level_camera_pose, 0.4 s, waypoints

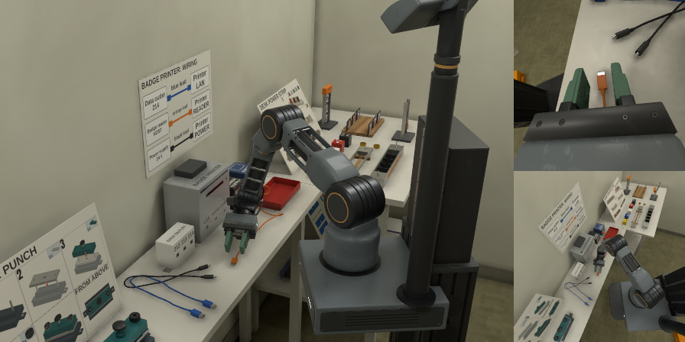R -65 932 1520, -20 42 -89, -97 0 22, 34. Base. Camera 978, 0 41 91, 100 0 0
R484733630480542411403500522034 B500500500

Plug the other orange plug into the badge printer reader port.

R484740628481542411402501521034
